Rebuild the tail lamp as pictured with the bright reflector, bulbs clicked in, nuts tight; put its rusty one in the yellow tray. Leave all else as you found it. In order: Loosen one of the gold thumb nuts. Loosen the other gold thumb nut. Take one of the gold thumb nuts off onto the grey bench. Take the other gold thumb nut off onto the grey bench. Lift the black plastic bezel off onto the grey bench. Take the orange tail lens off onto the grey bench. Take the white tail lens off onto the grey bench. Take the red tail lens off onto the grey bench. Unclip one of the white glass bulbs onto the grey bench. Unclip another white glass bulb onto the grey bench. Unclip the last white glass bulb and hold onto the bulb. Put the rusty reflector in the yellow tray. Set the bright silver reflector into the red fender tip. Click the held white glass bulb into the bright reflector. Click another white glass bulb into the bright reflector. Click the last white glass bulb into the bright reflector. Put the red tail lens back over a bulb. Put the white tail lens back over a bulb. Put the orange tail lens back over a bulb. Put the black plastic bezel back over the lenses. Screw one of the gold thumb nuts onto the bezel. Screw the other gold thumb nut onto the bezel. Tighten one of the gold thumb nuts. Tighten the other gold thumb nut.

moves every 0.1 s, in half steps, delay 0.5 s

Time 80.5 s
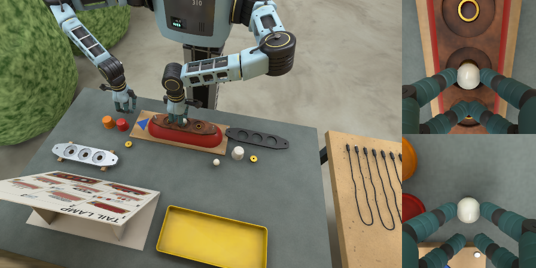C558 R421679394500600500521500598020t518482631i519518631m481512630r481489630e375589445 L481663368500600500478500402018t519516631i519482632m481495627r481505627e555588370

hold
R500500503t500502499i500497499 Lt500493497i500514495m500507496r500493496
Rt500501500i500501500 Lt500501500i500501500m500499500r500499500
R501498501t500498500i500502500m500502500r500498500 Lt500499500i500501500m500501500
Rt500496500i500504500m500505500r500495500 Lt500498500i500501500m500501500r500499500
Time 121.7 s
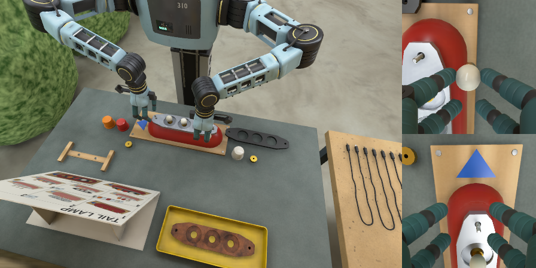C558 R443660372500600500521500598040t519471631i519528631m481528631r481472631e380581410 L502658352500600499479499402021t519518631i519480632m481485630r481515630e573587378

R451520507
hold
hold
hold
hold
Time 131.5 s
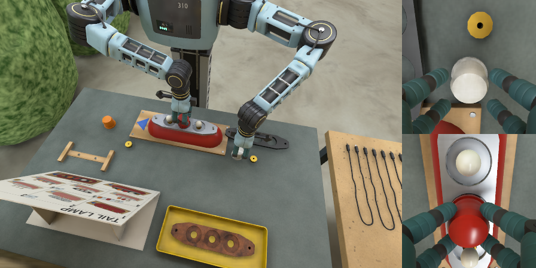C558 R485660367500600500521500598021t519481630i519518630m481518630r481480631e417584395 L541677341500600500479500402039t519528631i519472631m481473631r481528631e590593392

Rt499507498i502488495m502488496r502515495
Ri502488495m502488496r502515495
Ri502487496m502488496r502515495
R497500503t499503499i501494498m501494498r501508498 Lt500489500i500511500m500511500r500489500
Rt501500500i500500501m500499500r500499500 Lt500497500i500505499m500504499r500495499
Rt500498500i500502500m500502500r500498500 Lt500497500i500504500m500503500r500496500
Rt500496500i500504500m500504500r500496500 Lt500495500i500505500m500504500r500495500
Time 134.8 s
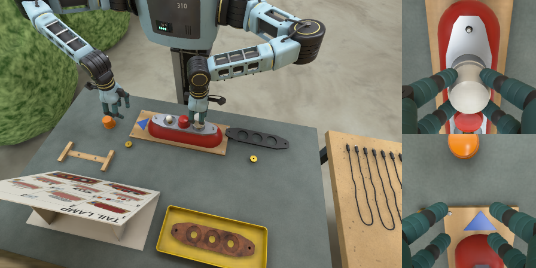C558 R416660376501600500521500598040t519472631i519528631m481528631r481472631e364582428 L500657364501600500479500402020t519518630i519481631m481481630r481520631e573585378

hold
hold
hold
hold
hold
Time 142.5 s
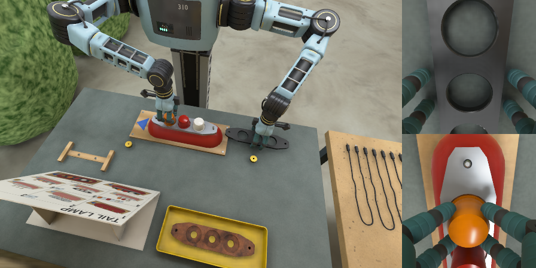C558 R471662371500600500521500598023t519480630i519519630m481517630r481481630e403584398 L563684359496600501479500402075t518546631i519454631m481454631r481546631e603597417

Rt500497500i500503500m500503500r500497500 Lt500495500i500505500m500505500r500495500
Rt500495500i500505500m500505500r500495500 Lt500495500i500505500m500505500r500495500
R499498501t499493500i500507500m500509500r500493500 Lt500495500i500505500m500505500r500499500
R499498501t499494501i500507501m500509501r500493501 Lt500498500i500504500m500504500r500496500
Rt499497501i500504501m500506501r500496501 Lt500495499i500510499m500510499r500490499
Rm500502501 Lt500491499i500516499m500516499r500484499
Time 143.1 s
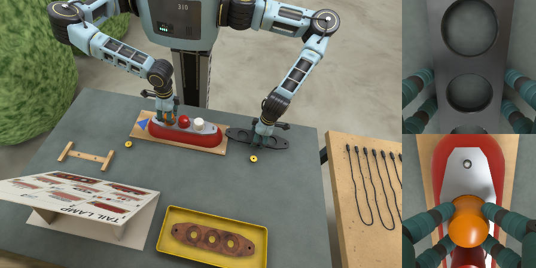C558 R471662371500600500521500598025t519479630i519520630m481519630r481480630e402584398 L563684359496600501479500402066t518541631i519459631m481459631r481541631e603597417

R500496503t500501500 L500494503t500490499i500517498m500517498r500483498
R499480504 L499482501i500516498
R497458503 L496464502
R489436498 L489434503
R477424493 L479406505
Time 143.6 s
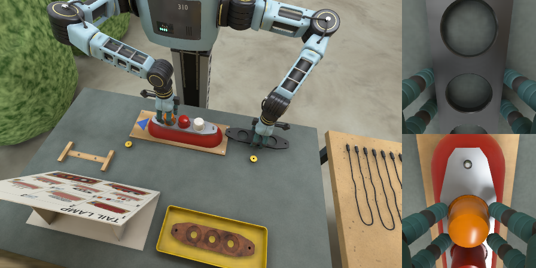C558 R470662371500600500521500598040t518471631i519528631m481528631r481472631e402584398 L563684359496600501479500402062t518539631i519461631m481461631r481539631e603597417

R454442482 L456392506500500497500
R431468472e457486520 L435392509
R408504462e450500522 L409406512
R393528454 L392422512
R387544452 L379442514501500499500
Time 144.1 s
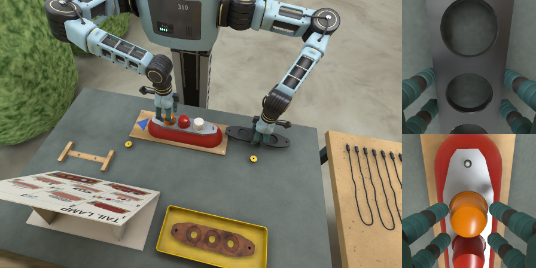C558 R470655370500600500521500598040t518472631i519528631m481528631r481472631e400580399 L563677359496600501479500402061t518539631i519462631m481462631r481539631e604596420

R384552452e465520514 L372460516e457472404
R389560453e457536520 L365476518
R394570456e468540514 L365486518499500499500
R406584463e475554510 L362494518
R424594471e489550503 L362498518500502500500
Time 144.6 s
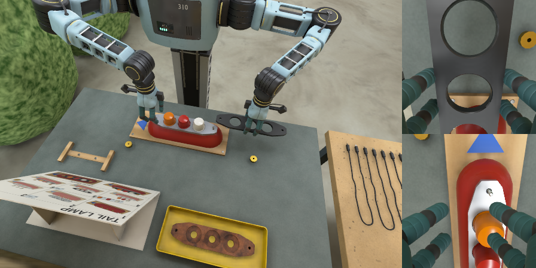C558 R454652363500600500521500598040t518472631i519528631m481528631r481472631e390581404 L547657361497600500480500402061t518539631i519462631m481462631r481539631e602594412

R448588483 L361500519500502500500
R471572490 L362500518
R489544498 L365500518500500500500
L373504517500500500500
R500506503 L402510516
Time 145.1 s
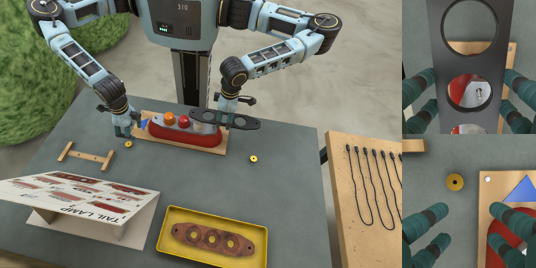C558 R432667353500600501521499598040t518472631i519528631m481528631r481472631e383589407 L519653363499600500480500402061t518539631i519462631m481462631r481539631e588587390

L433514512e429500471
L464514507
hold
hold
hold
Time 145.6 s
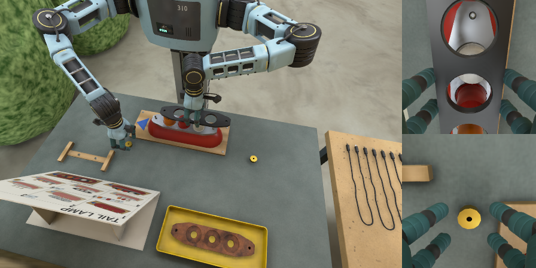C558 R427679351500600500521500598040t518472631i519528631m481528631r481472631e383594407 L492654366501600500479500402061t518539631i519462631m481462631r481539631e564585374

hold
hold
hold
hold
R501498501 L503498503
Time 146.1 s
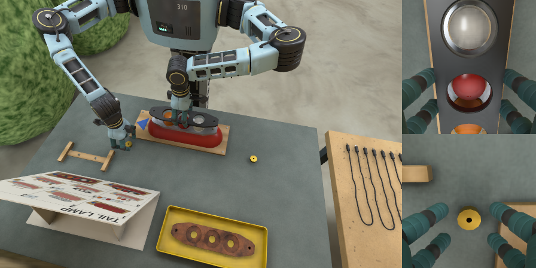C558 R427679351500600500521500598040t518472631i519528631m481528631r481472631e384593407 L485656367500600500479500402061t518539631i519462631m481462631r481539631e560585372

hold
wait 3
R502500504t500505500i500495500m500495500r500506500 L500502503
R502502504 L499506504
R502504504t500505500i500495500m500495500 L499510504
R500504503t500505500i500494500m500495500r500506500 L497510503
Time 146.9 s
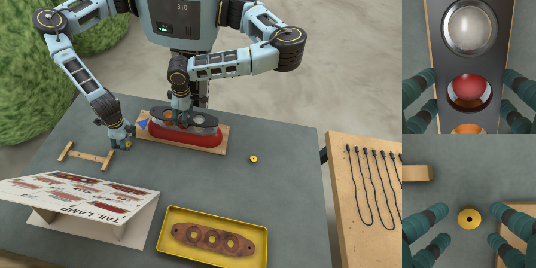C558 R427679351500600500521500598040t518472631i519528631m481528631r481472631e384593406 L485656367500600500479500402061t518539631i519462631m481462631r481539631e560585372

R501504501t500502499i500496499m500497499r500504499 L499512501
R501504501t500505499i500491498m500491498r500509498 L500512503
R500504503t500502500i500497499m500497499r500503499 L501512501
R500504503t500505499i500493498m500493498r500507498 L501510501
R500506503t500500501i500499500m500499500r500501500 L500510503
Ri500502501m500502501r500497501 L500512503
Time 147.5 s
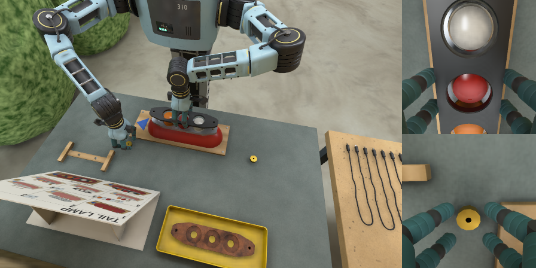C558 R427680351500600500521500598026t518479631i519521631m481521631r481480631e384594406 L485658367500600500479500402061t518539631i519462631m481462631r481539631e560586372

R500504503 L500512503
R500504503 L500512503
R500506503 L500512503
L500512503
R500504503 L501512501
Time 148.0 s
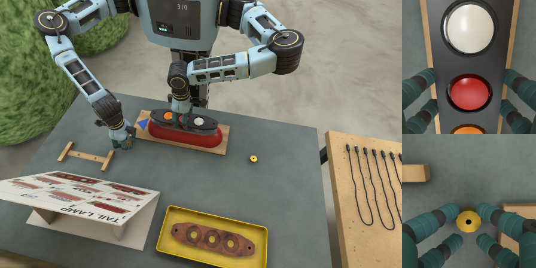C558 R427681351500600500521500598018t518482631i519516630m481516630r481485630e384594406 L485661367500600500479500402061t518539631i519462631m481462631r481539631e559587372

R501504501 L501512501
R501504501 L501512501
R499504501 L500512503
R499504501 L500512503
R499504501 L500512503
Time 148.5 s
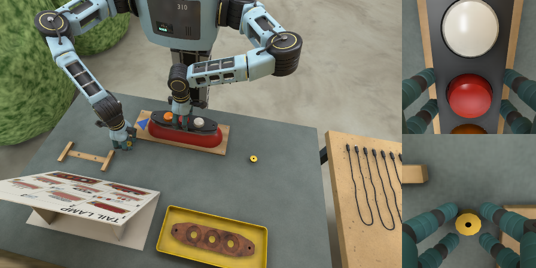C558 R427682351500600500521500598021t518481631i519518631m481519631r481481631e384595406 L485664367500600500479500402061t518539631i519462631m481462631r481539631e559589371

R500504503 L500508503
hold
hold
hold
Rt500506500i500496500m500496500r500505500 Lt500493500i500511499m500512499r500488499
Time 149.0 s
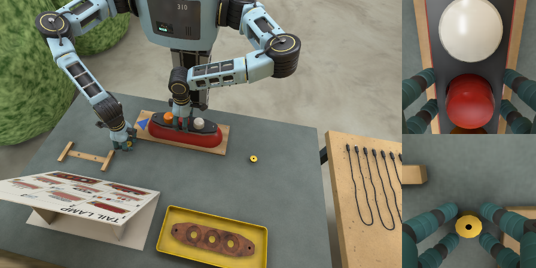C558 R427683351500600500521500598021t518481631i519518631m481519631r481481631e385596406 L485667367500600500479500402061t518539631i519462631m481462631r481539631e559590371

Lt500498500i500504500m500504500r500496500
Rt500506500i500495500m500496500 Lt500501500i500499500m500499500r500501500
Rt500506500i500495500m500496500r500505500 Lt500503500i500497500m500497500r500503500
Rt500506500i500496500m500496500r500505500 Lt500505500i500495500m500495500r500505500
Rt500506500i500495500m500496500r500505500 Lt500507500i500493500m500492500r500507500
Rt500506499i500495500m500496500r500505500 Lt500505500m500494500r500505500
